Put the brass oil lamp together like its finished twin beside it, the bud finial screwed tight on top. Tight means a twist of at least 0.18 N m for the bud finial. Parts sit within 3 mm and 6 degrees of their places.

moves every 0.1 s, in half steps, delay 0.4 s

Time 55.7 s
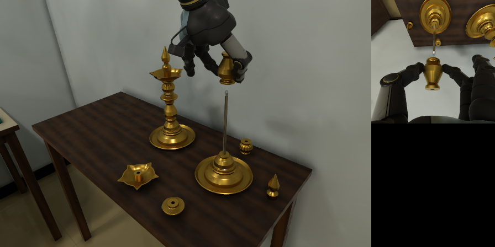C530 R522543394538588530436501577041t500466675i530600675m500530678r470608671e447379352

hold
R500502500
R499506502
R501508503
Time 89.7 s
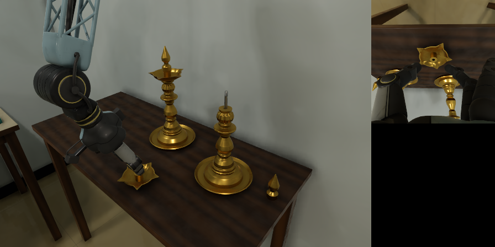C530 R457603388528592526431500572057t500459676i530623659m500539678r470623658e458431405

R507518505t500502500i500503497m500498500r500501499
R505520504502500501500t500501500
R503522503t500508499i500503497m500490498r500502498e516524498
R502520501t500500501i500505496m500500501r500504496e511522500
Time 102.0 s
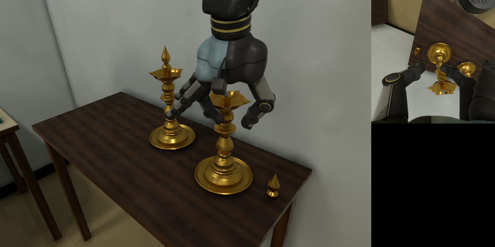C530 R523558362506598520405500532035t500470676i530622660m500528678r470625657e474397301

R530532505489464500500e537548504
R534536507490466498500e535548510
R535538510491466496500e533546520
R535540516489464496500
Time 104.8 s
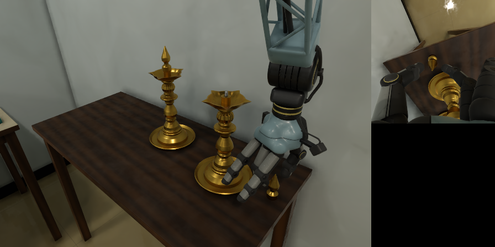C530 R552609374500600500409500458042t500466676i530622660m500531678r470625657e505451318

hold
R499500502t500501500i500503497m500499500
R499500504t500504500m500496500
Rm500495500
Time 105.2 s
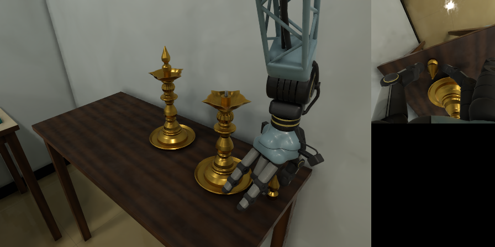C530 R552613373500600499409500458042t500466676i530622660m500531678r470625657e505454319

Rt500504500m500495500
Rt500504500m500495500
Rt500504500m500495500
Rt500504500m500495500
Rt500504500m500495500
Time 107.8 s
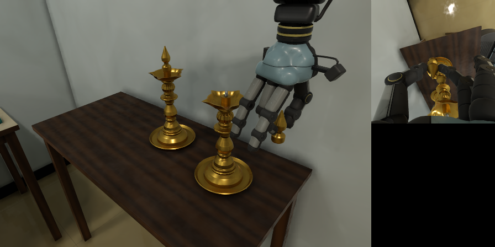C530 R548561373501600499413500450022t500475675i530601673m500520678r470597675e489416308

R436442554501494503500i500496501
R434460558500494500500e476468523
R436474559e483476528
R445488551499496502500e491486529
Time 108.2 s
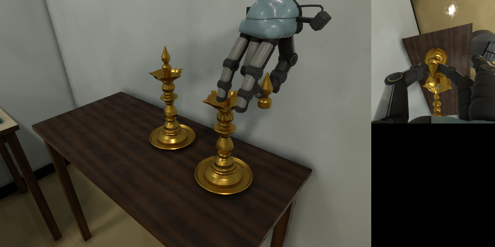C530 R537543381500600500417500445022t500475675i530596676m500520678r470595676e481404309

R458494541e494492526
R472498528
R483500515
R493500508
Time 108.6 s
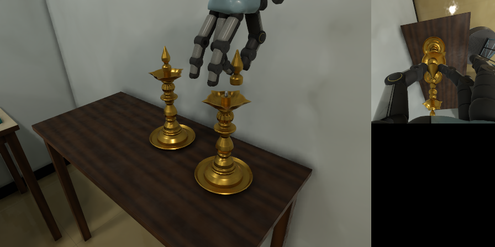C530 R525537391501600499418500442022t500475675i530594676m500520678r470595676e477398313

hold
hold
hold
hold
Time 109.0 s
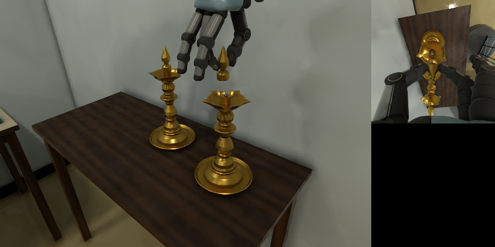C530 R520537397500600499419500441022t500475675i530594676m500520678r470595676e476397318

R501502496
R504504495
R505506493
R507506494
R504508495
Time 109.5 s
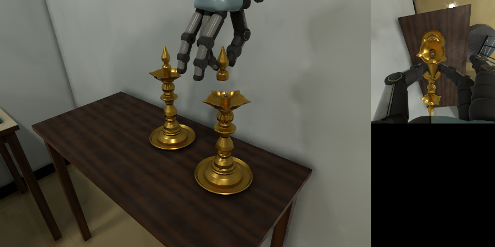C530 R520538397500600499419500441022t500475675i530594676m500520678r470595676e476397318

R504508495
R503508497
R503506497
R503508497
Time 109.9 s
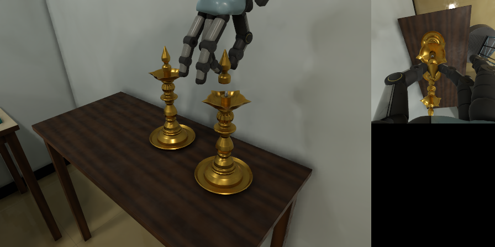C530 R521539396500600499419499441022t500475675i530594676m500520678r470595676e477398317

R503508497
R501510498
R501508498
R501508498
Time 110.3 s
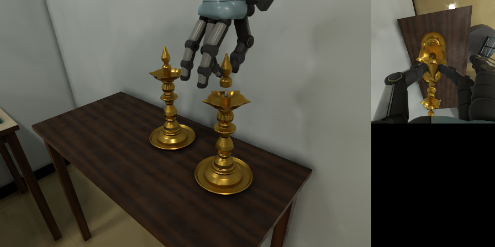C530 R522541395500600499419500441022t500475675i530594676m500520678r470595676e478399317

R501506498
R500506500
R500506500
R500506500
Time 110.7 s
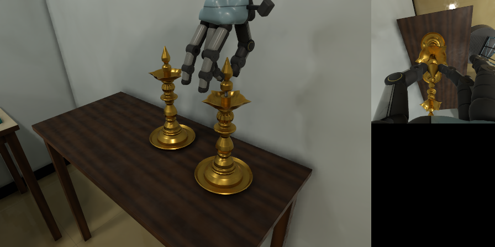C530 R522544395500600499419500441022t500475675i530594676m500520678r470595676e479401317

R500504500
R500504500
R500506500
R500506500
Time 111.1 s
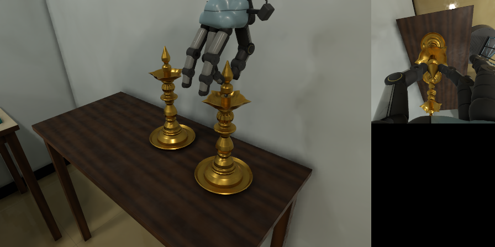C530 R522545394500600499419500441022t500475675i530594676m500520678r470595676e480401318

R500506500
R501498498
hold
hold
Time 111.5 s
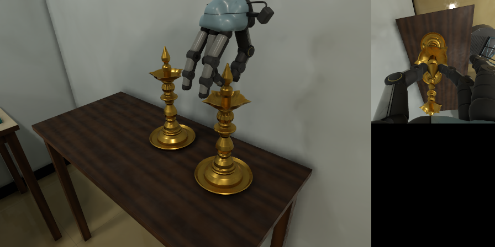C530 R522546395500600499419500441022t500475675i530594676m500520678r470595676e480402318

hold
hold
hold
R499498497502518501500
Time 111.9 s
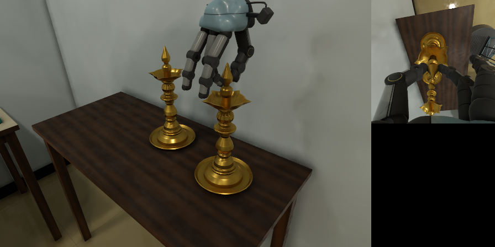C530 R522546395500600499419499441022t500475675i530594676m500520678r470595676e480402318

R498498499502556501500t500513495m500479491
R498498499500584500500
R498498499498596499500
R500498500500600500500t500513496m500480492
R500498500500600500500
R500498500500598500500
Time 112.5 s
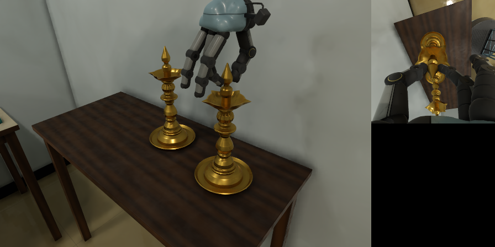C530 R522546395499600500410500457022t500475675i530594676m500520678r470595676e479401320

R500498500501598498500
R501498498501598498500
R501498498500598500500
R501498498500600500500
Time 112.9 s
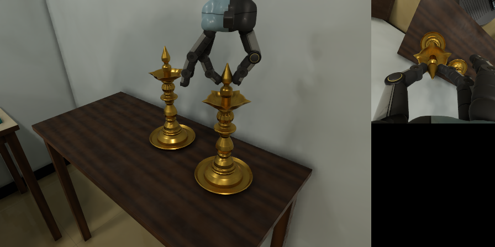C530 R522546395499600500404500529022t500475675i530594676m500520678r470595676e474395330

R501498498500602500500
R501498498500604500500
R501498498500604500500
R501498498500602500500
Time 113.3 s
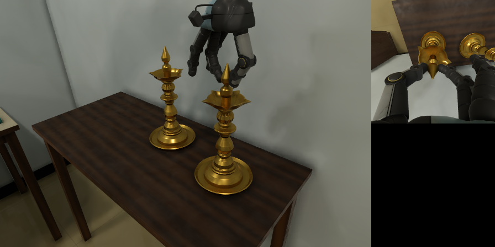C530 R522547395500600500458500591022t500475675i530594676m500520678r470595676e467391342

R501498498500602500500
R501498498500602500500
R501498498500602500500
R501498496500602500500
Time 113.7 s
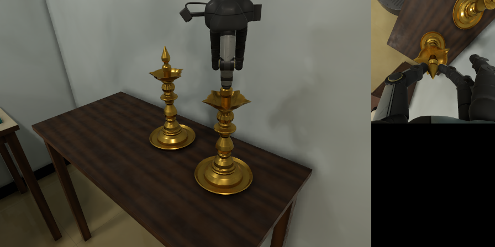C530 R522547395500600500534500594022t500476675i530594676m500521678r470595676e461389351

R501498496500602500500
R501498496500602500500
R501498496500604500500
R501498496500604500500
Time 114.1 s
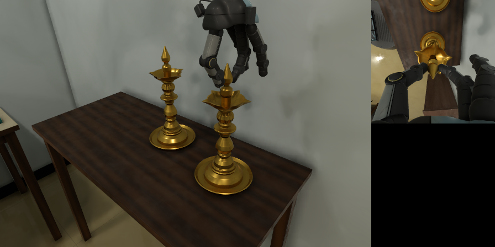C530 R522547395500600500590500543022t500475675i530594676m500521678r470595676e456389361

R500498496498602499500
R500498496498602499500
R500498496500602500500
R500498496500602500500
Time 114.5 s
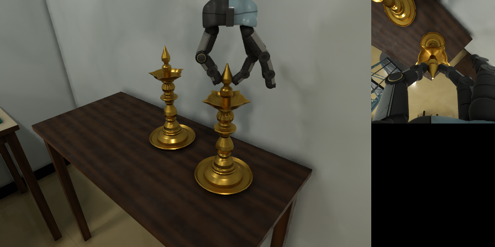C530 R522547395500600500594500467022t500475676i530594676m500520678r470595676e451390370

R500498496500602500500
R499498497500602500500
R499498497498600499500
R499498497498598499500
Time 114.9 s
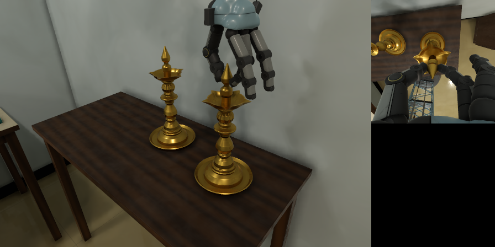C530 R522547395500600500544500410022t500474676i530594676m500520678r470595676e446392380

R499498497501596498500
R499498497501584498500
R501498496500550500500
hold
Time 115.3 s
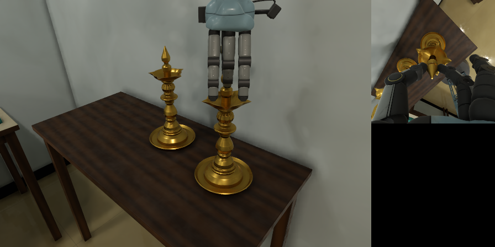C530 R522547395500600500470500405022t500474676i530594676m500520678r470595676e440396390

R501498496
hold
R501498498500508500500
R499498497500538500500
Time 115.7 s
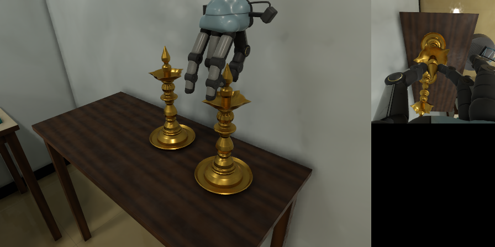C530 R522547395500600500428500431022t500475676i530594676m500520678r470595676e437398395

R499498497500564500500
R498498499500576500500
R498498499500580500500
R498498499500580500500e473534547
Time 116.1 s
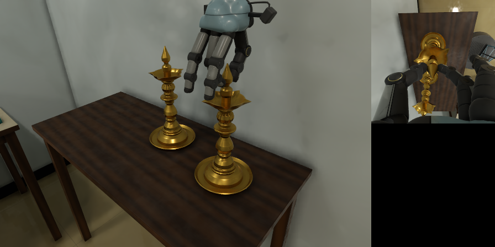C530 R522547395500600500423500436022t500475676i530594676m500520678r470595676e436399397

R498498499500568500500e467550562
R498498499500538500500
hold
hold
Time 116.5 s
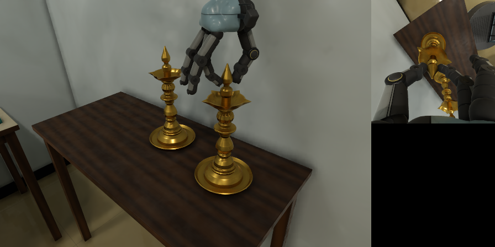C530 R522547395500600500401500488022t500475676i530594676m500520678r470595676e432405405

hold
R498500499t500509497m500487495
R499500502500498500500t500502499m500497499e495508507
R499500502500486500500t500499500m500501500e497504503
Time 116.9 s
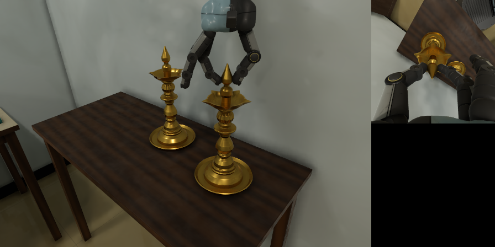C530 R522547395500600500401500513022t500475676i530594676m500520678r470595676e429409410

R497500501498470499500
R498502499500444500500t500499500m500501500
R499500497499420502500m500501500
R501500496499408502500t500497500i500502499m500504500r500502499
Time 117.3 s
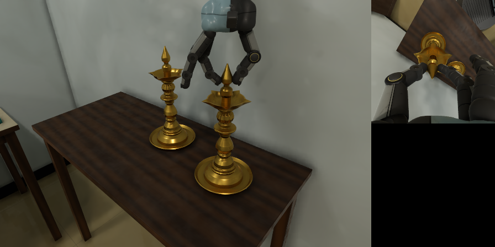C530 R522547396500600500401500511023t500474676i530594676m500521678r470595676e429410411

R501500498500406500500t500495500i500513494m500506500r500513493
R501500498500406500500i500520489r500520489
R501498498500406500500t500498500m500504500r500518490
R503498499500404500500t500501500i500516489r500514491
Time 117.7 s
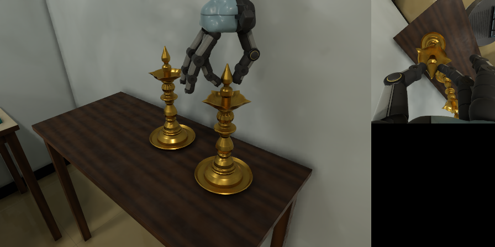C530 R522547395500600500407499464027t500472676i530594676m500522678r470595676e432405404

R502498501500404500500i500512491r500512491
R500500500500404500500i500510492
R500500500500402500500r500506495
R502500501500400500500r500503497
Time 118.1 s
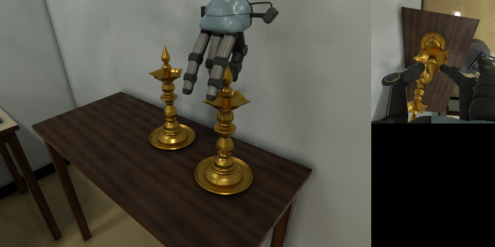C530 R522547395500600500446500416036t500468676i530611667m500527678r470612667e436400397

R500500500499398502500
R500498500499398502500i500501499
R500498500500400500500e522488461
R500500500500400500500
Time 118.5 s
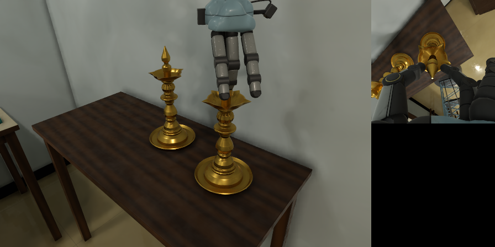C530 R522547395500600500517500401036t500469676i530623658m500528678r470623659e441395388

R499500502500400500500
R500498500500400500500
R500500500499398502500
R500500500499396502500
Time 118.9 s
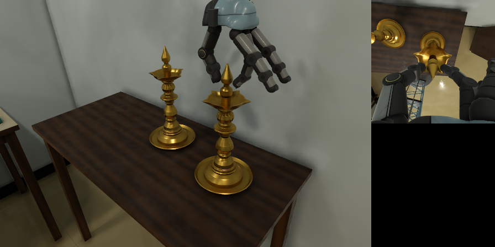C530 R522547395500600500581500441035t500469676i530624657m500528678r470624657e447392378

R500500500500394500500
R500500500500394500500
R498500499500394500500
R500500500499394502500
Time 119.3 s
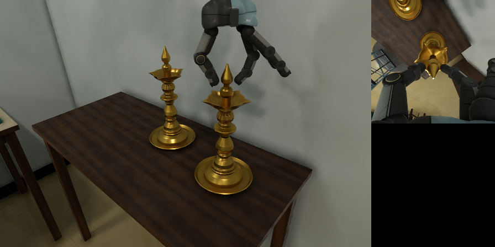C530 R522547395500600499597500524035t500469676i530625657m500528678r470624657e453389367

R500498500499394502500
R498500499500394500500
R498500499500396500500
R499500497500398500500
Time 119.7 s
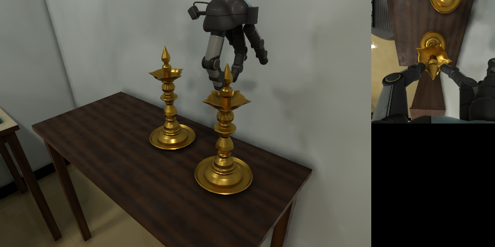C530 R522547395500600499550500587035t500469676i530625657m500528678r470624657e459389357

R501500498499400502500
R501502498499400502500
R500502500500400500500
R500500500500398500500
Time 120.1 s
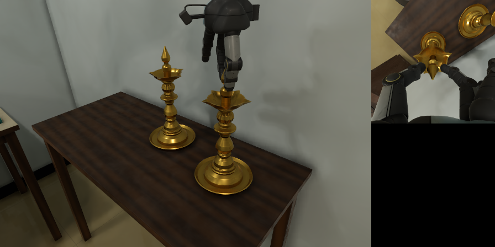C530 R522547395500600499482501598035t500469676i530625657m500528678r470624657e463390349

R498498499500400500500e523514459
R501500498500402500500
R501500498500412500500
R501500498500448500500
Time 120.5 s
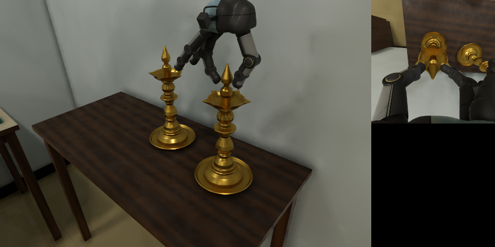C530 R522547395500600499413501550035t500469676i530625657m500528678r470624657e470393337

hold
hold
hold
Rt500503500m500498500
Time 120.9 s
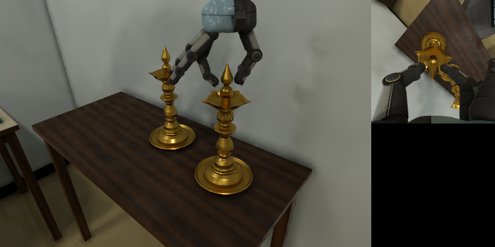C530 R522547395500600499401500484035t500469676i530625657m500528678r470624657e474396329

Rt500505500m500495500
R497498501t500505500
Rt500505500m500495500
Rt500501500m500495500
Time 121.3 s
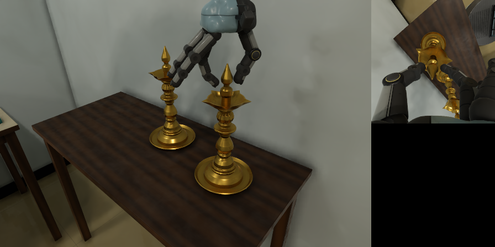C530 R522547395500600500402500482035t500469676i530625657m500528678r470624657e474396329

R500500500m500495500
Rm500495500
Rt500505498i500499501m500496498r500499501
R500500500500508500500t500510497i500496504m500489496r500495504
